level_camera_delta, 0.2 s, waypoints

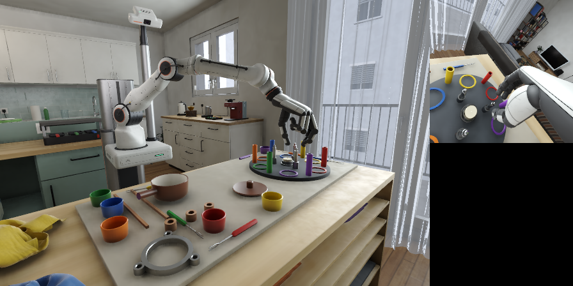R 318 174 845, 2 100 -2, 91 -3 -41, 39, tips 21 35 177, 34 96 179, 9 96 178, -14 58 87, -31 57 78. Base. Camera 315, -1 20 98, 100 3 0

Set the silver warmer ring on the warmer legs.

R441488434500499501553t500471500i500528500m500528500r500499507l501499506
